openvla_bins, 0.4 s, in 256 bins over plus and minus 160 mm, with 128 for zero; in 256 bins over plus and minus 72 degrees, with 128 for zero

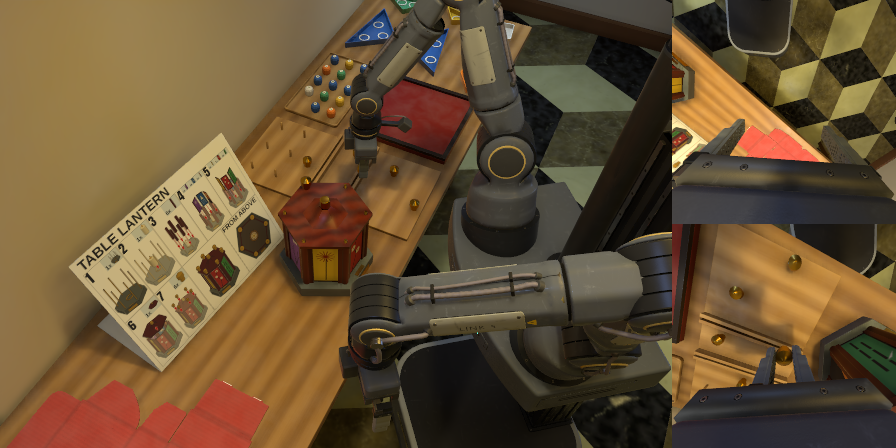R 63 -131 1445, 0 61 79, 3 79 -61, 23. L 51 239 908, 0 61 79, 20 77 -60, 110. Base. Camera 1987, 0 -61 -79

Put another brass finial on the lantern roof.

105 101 54 128 78 64 0 128 128 128 128 128 128 255 128 128 128
